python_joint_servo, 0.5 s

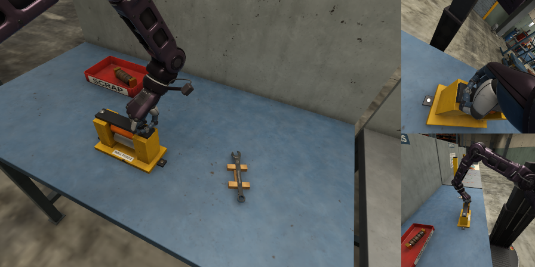R joints 10 117 -107 88 8 66 -2, 10 -501 121, 0 0 -100, 24 97 0, 2, tips 14 27 90, 15 48 91, 6 36 55, -8 34 50, -18 33 45. Torso joints 740. Base. Camera -327 -205 573, 34 -60 -72, -84 -54 5
arm.servo_j([0.173, 2.048, -1.872, 1.542, 0.148, 1.149, -0.037])
arm.gripper.move(0.002)
arm.move_thumb(0.014, 0.027, 0.090)
arm.move_index(0.015, 0.048, 0.091)
arm.move_middle(0.006, 0.036, 0.055)
arm.move_ring(-0.008, 0.034, 0.050)
arm.move_little(-0.018, 0.033, 0.045)
torso.move(0.740)
base.move(0.000, 0.000, 0.000)

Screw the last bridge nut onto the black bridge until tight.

arm.servo_j([0.417, 2.153, -2.242, 1.746, 0.877, 0.975, 0.265])
arm.gripper.move(0.000)
arm.move_thumb(0.015, 0.032, 0.087)
arm.move_index(0.016, 0.043, 0.088)
arm.move_middle(0.006, 0.037, 0.053)
arm.move_ring(-0.009, 0.034, 0.049)
arm.move_little(-0.018, 0.034, 0.043)
torso.move(0.741)
